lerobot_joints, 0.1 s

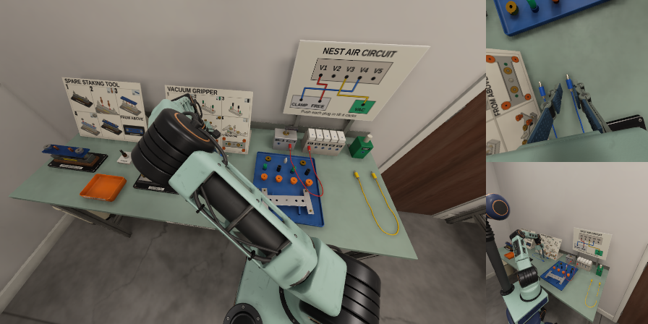R joints -78 58 -43 74 26 71 119, 397 414 62, 2 -27 -96, -99 -11 1, 26. Torso joints 381. Base. Camera -9 157 649, 58 18 -79, 30 -95 0
{"j1.pos": -77.7, "j2.pos": 58.2, "j3.pos": -43.5, "j4.pos": 73.7, "j5.pos": 25.8, "j6.pos": 71.1, "j7.pos": 119.4, "grip.pos": 19, "t1.pos": 380.7, "forward.pos": 0.0, "left.pos": 0.0, "turn_left.pos": 0.0}

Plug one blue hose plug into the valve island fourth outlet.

{"j1.pos": -78.2, "j2.pos": 60.5, "j3.pos": -43.4, "j4.pos": 74.2, "j5.pos": 27.3, "j6.pos": 69.1, "j7.pos": 119.3, "grip.pos": 17, "t1.pos": 380.2, "forward.pos": 0.0, "left.pos": 0.0, "turn_left.pos": 0.0}
